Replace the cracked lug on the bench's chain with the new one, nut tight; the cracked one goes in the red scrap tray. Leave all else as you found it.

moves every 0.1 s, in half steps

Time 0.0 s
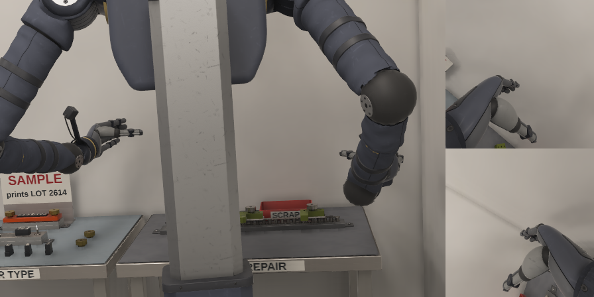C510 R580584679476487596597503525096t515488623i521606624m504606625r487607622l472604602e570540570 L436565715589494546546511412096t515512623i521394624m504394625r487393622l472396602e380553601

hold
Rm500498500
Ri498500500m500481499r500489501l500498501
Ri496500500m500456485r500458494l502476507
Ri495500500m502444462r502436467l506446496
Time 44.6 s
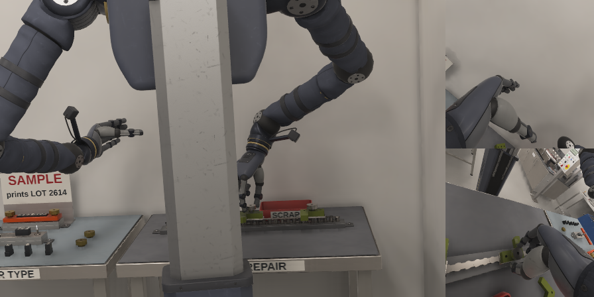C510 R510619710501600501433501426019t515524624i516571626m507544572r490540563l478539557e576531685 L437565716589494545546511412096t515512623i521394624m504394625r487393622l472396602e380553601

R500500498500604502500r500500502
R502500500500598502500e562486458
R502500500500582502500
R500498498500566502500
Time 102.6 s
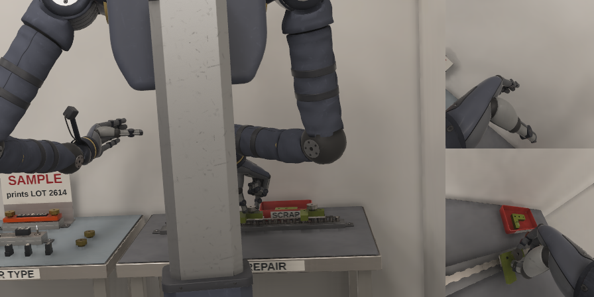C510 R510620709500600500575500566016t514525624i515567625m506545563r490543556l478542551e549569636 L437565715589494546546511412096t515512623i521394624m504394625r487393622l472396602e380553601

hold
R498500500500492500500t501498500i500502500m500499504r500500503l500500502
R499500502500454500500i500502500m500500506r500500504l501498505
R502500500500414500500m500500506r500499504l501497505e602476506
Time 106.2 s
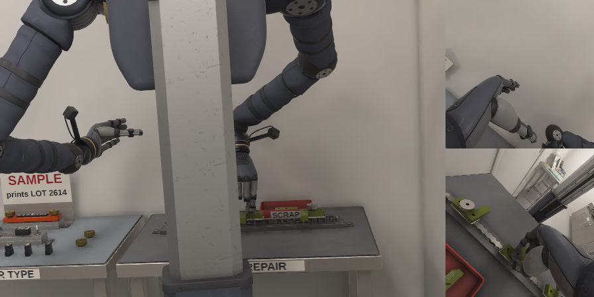C510 R510620709500600500513500401011t515528624i515565625m507543573r490540564l479540559e555528695 L436565715589494546546511412096t515512623i521394624m504394625r487393622l472396602e380553601

Ri503480493m500500497r500500497l501500497
R500498500500506500500m500500497r500500497
R500500500500544500500m500500497l500500498
R500500500500586500500m500500497r500500497l500500498
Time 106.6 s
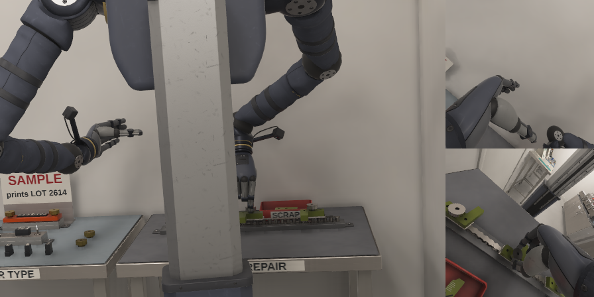C510 R509620709500600500489500401010t515529624i516564625m507543569r490540561l479540556e557529694 L436565715589494546546511412096t515512623i521394624m504394625r487393622l472396602e380553601

R502500500500604500500m500500497r500500497l500500498e581504470
R502500500500606502500
R502500500500606502500t502519494m500500497r500501497l500501498
R500500500500606500500e583496451
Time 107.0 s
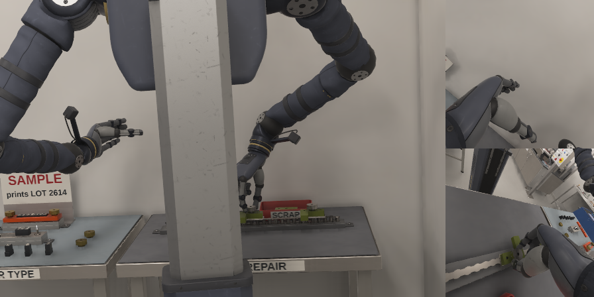C510 R510620709500600500427500432010t514529624i516564625m507543566r490540559l479540554e576530686 L437565716589494546546511412096t515512623i521394624m504394625r487393622l472396602e380553601

R500500500500602500500
R502500500500596502500t504519494m500501498r500501499l500501498
R502500500502580501500e545482474
R502500500502562501500
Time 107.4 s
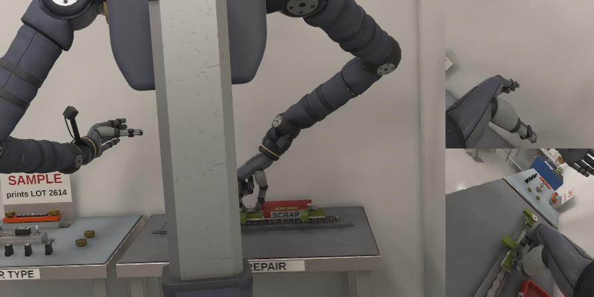C510 R510620710501600500400501502010t515529624i516564625m507544563r490542557l478541551e588528678 L436565715589494546546511412096t515512623i521394624m504394625r487393622l472396602e380553601

R500500498500552500500m500501499r499501499
R500500498500548500500e519508475
R499500496500550500500
R499500496500554500500
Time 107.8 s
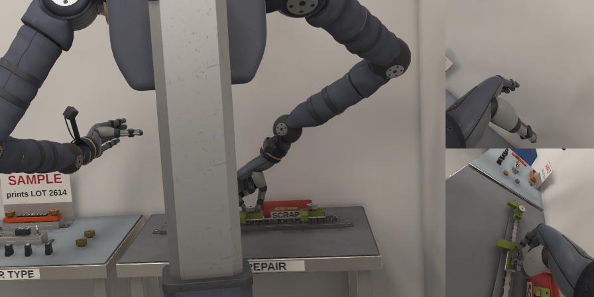C510 R510620709500600499406500535011t514529624i515564625m507545563r490542556l478542551e593529672 L436565716589494546546511412096t515512623i521394624m504394625r487393622l472396602e380553601

R497500497502556500500
R498500499502558500500
R498500499502574500500
R498500499502594500500
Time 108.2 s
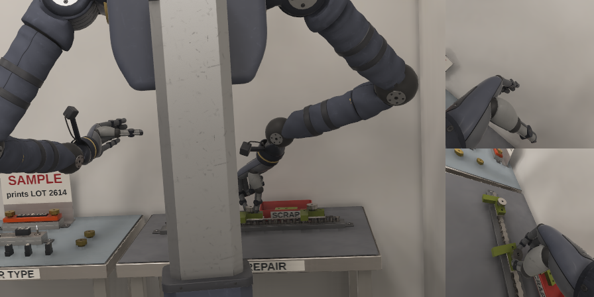C510 R510620709500600499440500580011t514529624i515564625m507545563r490542556l478542551e592543656 L437565716589494545546511412096t515512623i521394624m504394625r487393622l472396602e380553601

R498500499502606500500
R498500499501608498500e417580430
R498500499500608498500
R498500500500608498500
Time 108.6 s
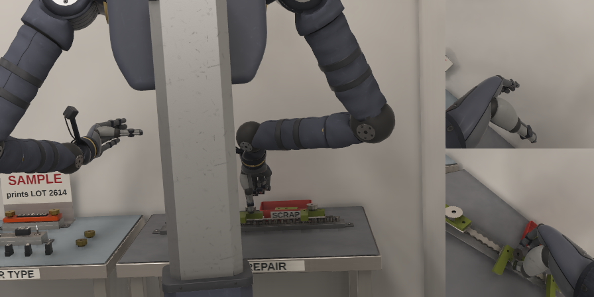C510 R510620710499600500507500600011t514529624i515564625m507545563r490542556l478542551e576560640 L437565715589494546546511412096t515512623i521394624m504394625r487393622l472396602e380553601

R498500500500610498500e374552473
R498500499500608498500t504518495i502484495r500501500
R498500499499578496500t502508498i501493498
R498500499499536496500t500499500i500501500r500499500
